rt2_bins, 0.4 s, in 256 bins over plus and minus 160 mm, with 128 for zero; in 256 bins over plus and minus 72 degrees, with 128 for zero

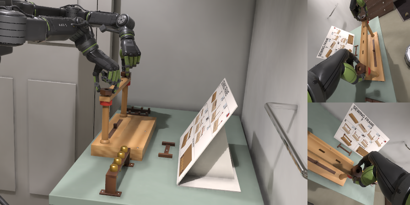R 530 -41 233, 0 1 -100, 100 4 0, 23, tips 15 19 124, 15 71 125, 7 43 68, -10 41 61, -22 40 55. L 522 287 234, 0 0 -100, -45 89 0, 23, tips 16 -20 124, 15 -71 126, 7 -44 65, -10 -42 58, -22 -41 52. Base. Camera 867 -1336 547, -13 96 -25, 99 15 7

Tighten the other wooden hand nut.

0 128 128 128 128 128 83 237 128 135 126 128 121 126 128 128 125 128 129 125 128 129 126 128 127 127 127 128 83 237 128 119 127 129 136 126 128 127 128 128 128 128 128 128 128 128 128 128
